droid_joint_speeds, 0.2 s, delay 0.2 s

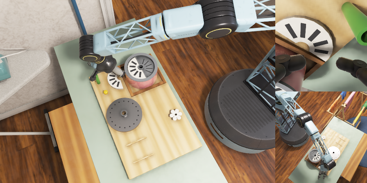R joints 22 80 -17 37 6 76 36, 814 -455 66, -27 -9 -96, 42 -91 -3, 51, tips 0 -38 160, 30 122 160, 0 36 162, -30 124 157. Torso joints 560. Camera 990 136 1076, -20 -38 -90, -85 52 -3

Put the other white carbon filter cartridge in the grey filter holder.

[0.00, 0.04, 0.00, 0.01, 0.00, -0.05, 0.01, 0.67, 0.000, 0.000, 0.000, 0.000, 0.000, 0.000, 0.000, 0.000, 0.000, 0.000, 0.000, 0.000, 0.000]
